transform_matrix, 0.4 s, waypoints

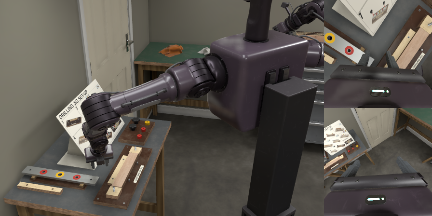R 361 -412 517, 72 24 -66, 26 -96 -7, 110. L 445 431 80, 42 -12 -90, -27 -96 0, 47. Base. Camera -674 795 968, 75 -46 -47, -52 -85 -1
right matrix: 0.650 0.258 0.715 0.361 0.118 -0.963 0.240 -0.412 0.751 -0.072 -0.656 0.517; gripper: 0.110
left matrix: 0.869 -0.268 0.415 0.445 -0.241 -0.963 -0.118 0.431 0.432 0.003 -0.902 0.080; gripper: 0.047
base: 0.000 0.000 0.000

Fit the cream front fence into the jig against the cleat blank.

right matrix: 0.649 0.258 0.715 0.362 0.118 -0.963 0.240 -0.412 0.751 -0.072 -0.656 0.517
left matrix: 0.870 0.205 0.448 0.478 0.182 -0.979 0.095 0.542 0.458 -0.001 -0.889 0.071
